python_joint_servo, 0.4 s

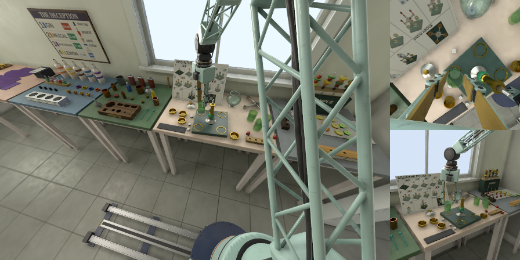R joints -26 39 92 0 49 71, 776 364 129, 0 0 -100, -70 -71 0, 54. Torso joints 32. Base. Camera 56 229 660, 64 16 -75, 25 -97 0
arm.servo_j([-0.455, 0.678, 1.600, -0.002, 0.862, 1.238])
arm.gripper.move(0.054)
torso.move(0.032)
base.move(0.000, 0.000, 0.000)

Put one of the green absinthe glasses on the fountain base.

arm.servo_j([-0.455, 0.693, 1.609, -0.002, 0.838, 1.238])
arm.gripper.move(0.068)
